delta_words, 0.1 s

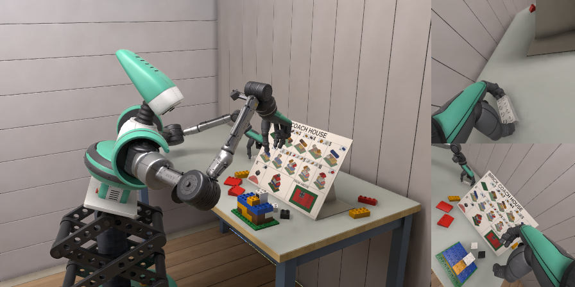R 177 396 1247, 0 100 1, 67 0 74, 44, tips 15 17 124, 24 77 125, 6 77 125, -10 40 66, -22 39 60. L 195 646 1866, 0 100 0, -98 0 20, 57, tips 15 -12 124, 24 -84 125, 7 -84 125, -10 -40 61, -21 -39 56. Base. Camera 1426, 0 30 96, 100 1 0

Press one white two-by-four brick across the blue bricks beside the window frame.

R right 0 open 1t500500500i500500500r500500499l500499500 L up 7 tipaway 0 close 14t503462490i498520497m499520495r500500497l501499498 B500500500
